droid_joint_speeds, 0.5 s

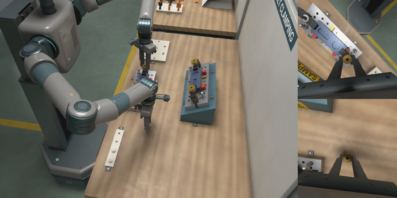R joints 93 46 -105 108 -92 77 -118, 578 -258 884, 0 0 -100, 0 -100 0, 35. L joints 109 29 -114 121 -82 70 140, 496 109 956, 0 0 -100, -80 60 0, 35. Torso joints 698. Base. Camera 720 -1077 1936, -11 68 -72, 98 17 1

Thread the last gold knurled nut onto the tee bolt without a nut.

[0.14, -0.13, 0.05, 0.21, 0.11, 0.09, -0.44, 0.81, 0.00, 0.00, 0.00, 0.00, -0.01, 0.00, 0.00, 0.80, 0.003, 0.000, 0.000, 0.000]
